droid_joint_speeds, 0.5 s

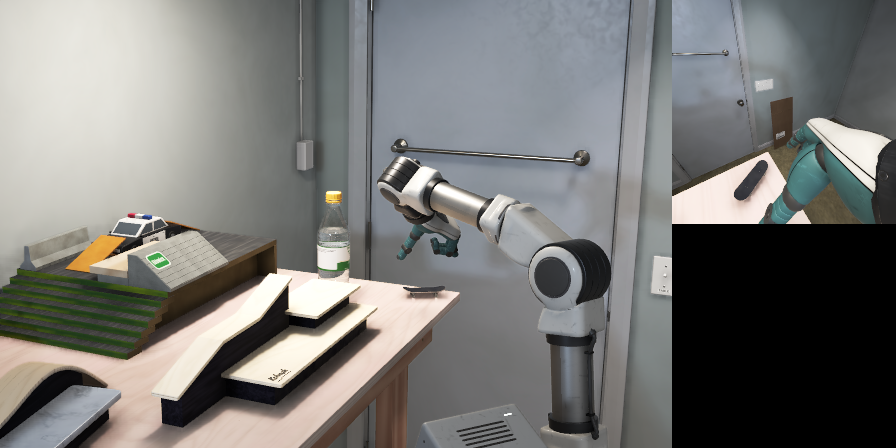R joints 84 5 80 80 -48 91 123, 718 -330 115, 43 -23 -87, -53 -85 -4, 72, tips 15 -12 123, 16 105 124, 6 44 74, -10 40 67. Camera -313 1152 607, 64 -74 -23, -76 -65 0

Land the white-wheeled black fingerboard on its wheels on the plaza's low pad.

[-0.77, 0.41, -0.42, -0.21, -0.44, 0.55, 0.41, 0.25, 0.000, 0.000, 0.000, 0.000, 0.000, 0.000, 0.000, 0.000, 0.000, 0.000, 0.000, 0.000]
